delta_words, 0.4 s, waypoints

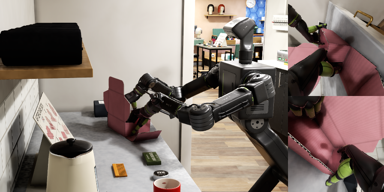R -96 524 2045, -16 92 36, -88 3 -47, 72, tips 15 -13 123, 16 105 123, 6 43 74, -10 40 66, -22 39 60. L -53 551 1844, -56 81 -17, 30 1 -95, 0, tips 17 -42 124, 26 -54 126, 4 -52 124, -12 -50 120, -27 -50 109. Base. Camera 576, 0 20 98, 100 0 0

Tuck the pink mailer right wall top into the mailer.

R left 1 down 2 away 2 tipaway 0 close 17t500502500i498490503m499500501r500500500l500500500 L left 1 down 5 near 1 tipaway 0t501467483i493518492m501505498r501508496l500500500 B500500500
